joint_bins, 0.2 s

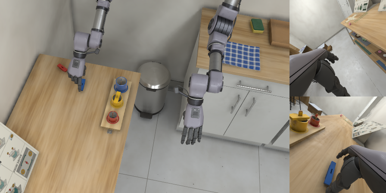R joints -21 26 77 28 -21 2, 303 -480 38, 0 0 -100, 99 -13 0, 62, tips 15 -6 125, 25 98 126, 5 44 74, -11 40 66, -27 38 59. L joints 27 -13 63 164 54 -172, 621 29 202, 0 0 -100, -100 0 0, 96, tips 15 12 123, 26 -105 124, 5 -106 125, -16 -106 122, -40 -102 103. Torso joints 714. Base. Camera 1366 -219 1452, -58 4 -81, -6 99 10

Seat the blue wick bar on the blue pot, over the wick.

133 123 120 126 130 123 138 128 136 130 127 121 130 128 128 127 128 128 128 128 128 128 128 128 128 128 128 128 255 128 128 128 128 128 128 128 128 128 128 128 128 128 128 128 128 128 128 128
